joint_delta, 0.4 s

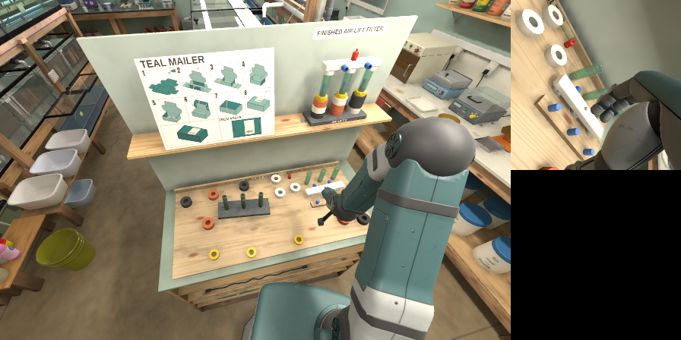R joints 1 35 135 -34 -33, 520 -15 1063, 18 -33 -93, 91 41 3, 67, tips 15 6 125, 21 88 126, 4 88 125. Torso joints 860. Base. Head 14 49. Camera 15 191 1808, 63 15 -76, 23 -97 0

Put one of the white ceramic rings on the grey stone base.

R387602404482453501t500500500i500500500m500500500 B500500500
